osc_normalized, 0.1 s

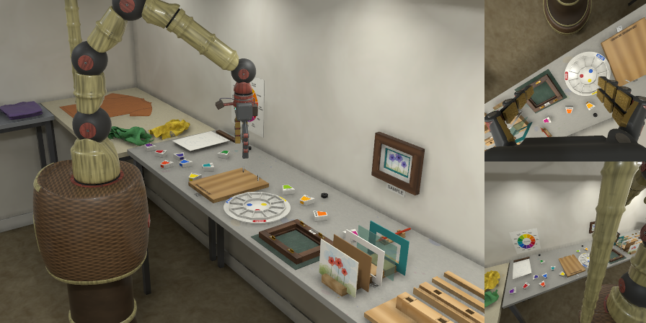R 542 -45 1108, 0 0 -100, 0 100 0, 132. Base. Camera 361 -1908 1846, 9 92 -38, 100 -10 0

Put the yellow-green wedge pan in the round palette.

[0.001, -0.002, -0.001, 0.000, 0.000, 0.000, -1.00, 0.077, -0.090, 0.089]
